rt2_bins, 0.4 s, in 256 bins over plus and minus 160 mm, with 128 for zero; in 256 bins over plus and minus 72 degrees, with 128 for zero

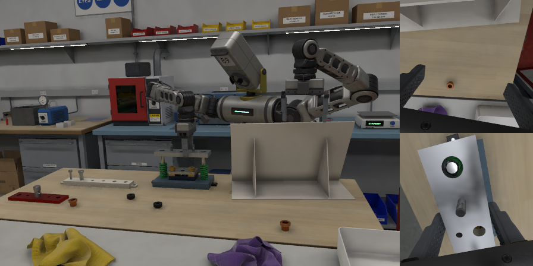R 398 -61 137, 0 0 -100, 89 46 0, 59. L 335 395 296, 0 0 -100, -33 95 0, 110. Base. Camera 1347 875 467, -72 -66 -19, -67 74 -4

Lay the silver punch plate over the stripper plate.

0 128 128 125 128 128 128 142 128 128 128 128 128 128 0 128 128 128
